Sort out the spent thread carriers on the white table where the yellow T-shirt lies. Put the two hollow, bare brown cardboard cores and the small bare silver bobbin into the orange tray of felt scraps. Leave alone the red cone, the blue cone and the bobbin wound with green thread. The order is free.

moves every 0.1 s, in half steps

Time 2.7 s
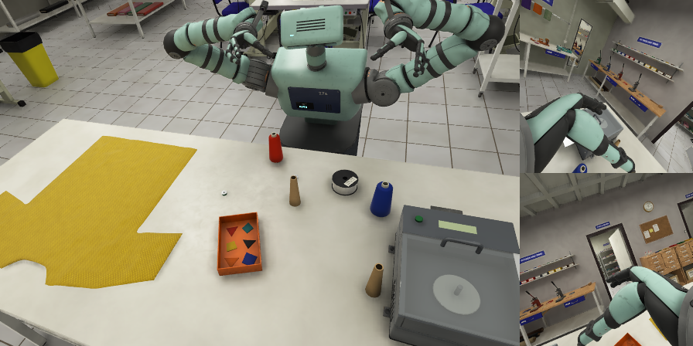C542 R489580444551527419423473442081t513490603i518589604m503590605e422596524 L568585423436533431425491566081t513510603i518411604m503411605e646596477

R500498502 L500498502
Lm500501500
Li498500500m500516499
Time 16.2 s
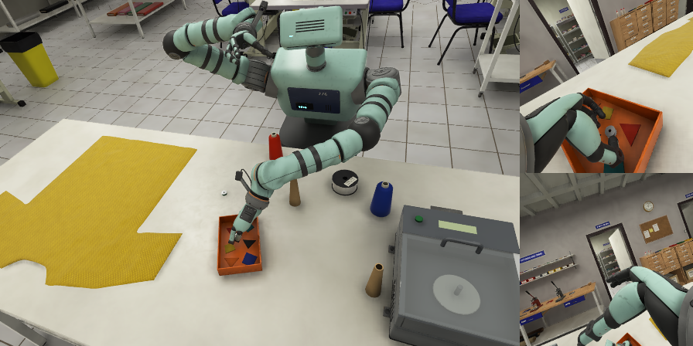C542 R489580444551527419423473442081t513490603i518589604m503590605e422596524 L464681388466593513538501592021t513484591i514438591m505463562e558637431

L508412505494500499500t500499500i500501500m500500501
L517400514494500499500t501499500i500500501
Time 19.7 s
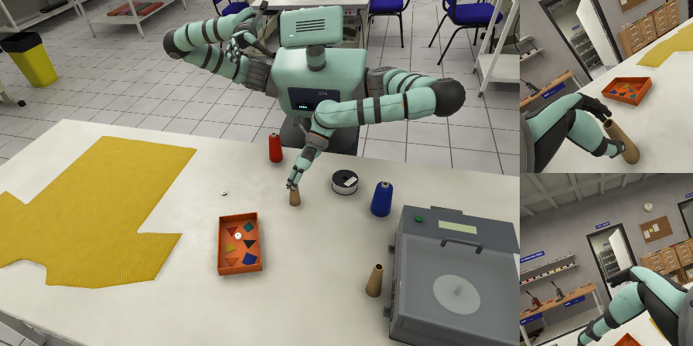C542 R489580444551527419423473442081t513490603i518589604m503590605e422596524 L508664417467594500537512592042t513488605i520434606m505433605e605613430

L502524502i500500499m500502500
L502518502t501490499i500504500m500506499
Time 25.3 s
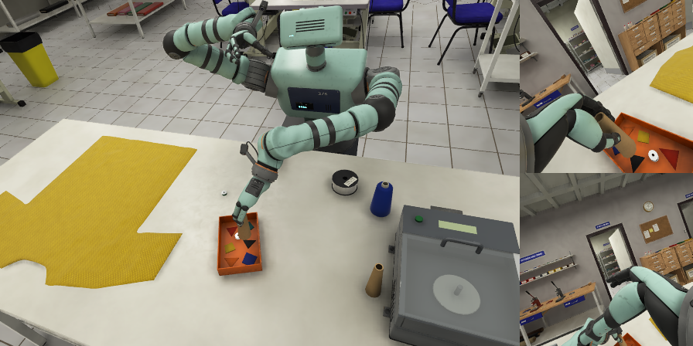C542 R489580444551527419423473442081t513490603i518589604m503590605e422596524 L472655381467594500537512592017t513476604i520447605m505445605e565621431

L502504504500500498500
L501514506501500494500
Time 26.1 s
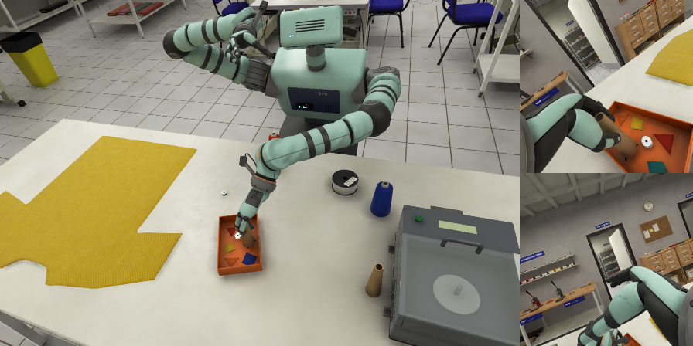C542 R489580444551527419423473442081t513490603i518589604m503590605e422596524 L472666382473596501538509592017t513476604i520447605m505445605e563624431

L502502502
hold
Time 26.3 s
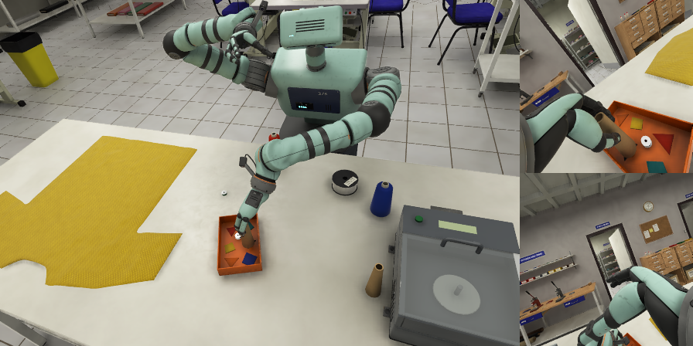C542 R489580444551527419423473442081t513490603i518589604m503590605e422596524 L472667382473596501538509592017t513476604i520447605m505445605e563625431

hold
L504498502t500495499i500502499m500503499
L504500502t499500500i500501500m500501500
Lt500501500i500499500m500499500
Lt500502500i500498500m500498500
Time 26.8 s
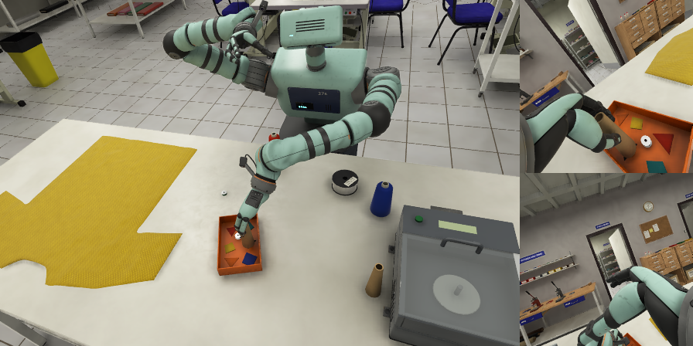C542 R489580444551527419423473442081t513490603i518589604m503590605e422596524 L472667382473596501537509592019t513477604i520447605m505445605e563625431

Lt500502500i500497500m500497500
Lt500502500i500497500m500497500
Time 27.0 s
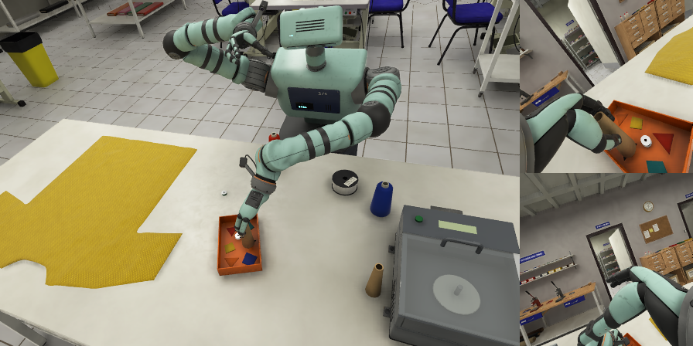C542 R489580444551527419423473442081t513490603i518589604m503590605e422596524 L472667382473596501537509592022t513479604i520445605m505443605e563625431

Lt500508500i500490500m500492500
hold
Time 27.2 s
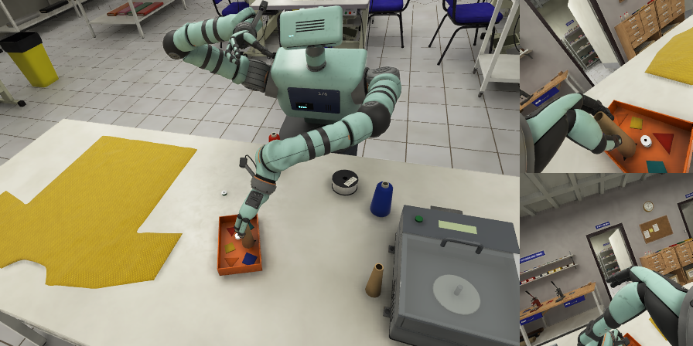C542 R489580444551527419423473442081t513490603i518589604m503590605e422596524 L472667382473596501537509592027t512481604i520442605m505440605e563625431

L504488502498500500500i500493500
L504476502498498498500i500497500
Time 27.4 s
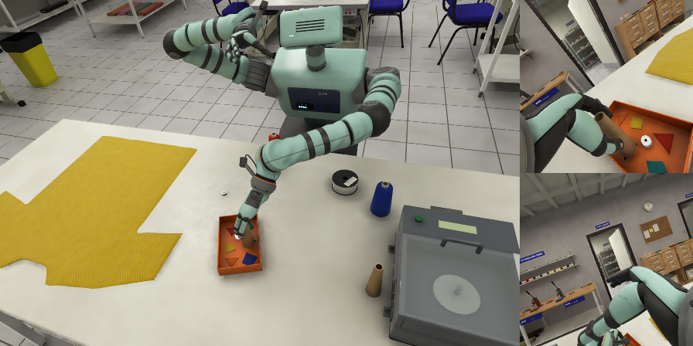C542 R489580444551527419423473442081t513490603i518589604m503590605e422596524 L472666382473596501537510592037t512485604i520436605m505436605e563625431

L508458501497498494500m500499500
L520434500495498489500i500499500
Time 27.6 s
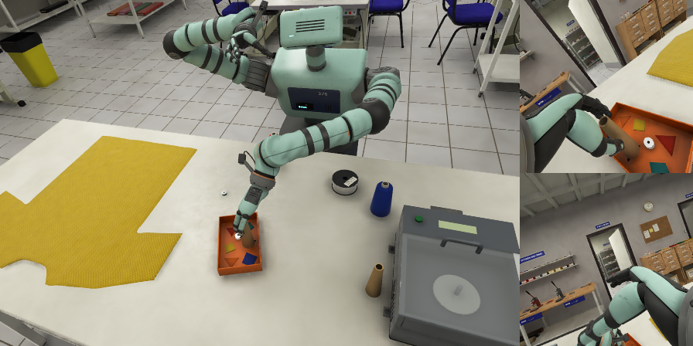C542 R489580444551527419423473442081t513490603i518589604m503590605e422596524 L472662382476597499537510592039t512486604i520435605m505435605e562622432

L545432493494498485500t500501500
L572448486492498483500
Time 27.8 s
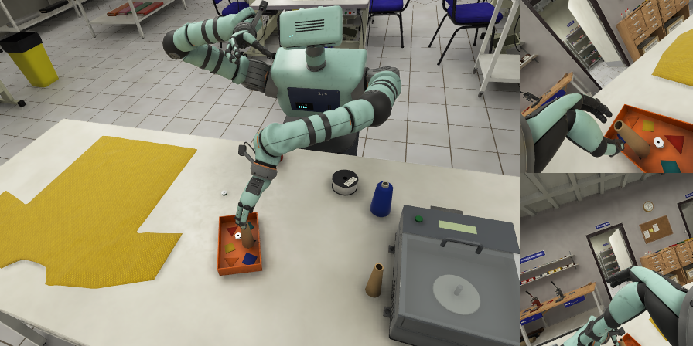C542 R489580444551527419423473442081t513490603i518589604m503590605e422596524 L477655381481598497537510592039t512487604i520435605m505435605e564617432

L593470480492498483500
L601488479494498483500
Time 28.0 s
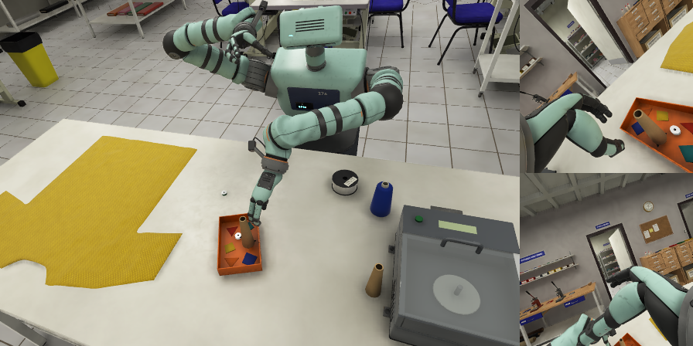C542 R489580444551527419423473442081t513490603i518589604m503590605e422596524 L487652378487599493537511592040t512487604i520435605m505435605e571613431

L601498475494498483500
L598500469492498483500
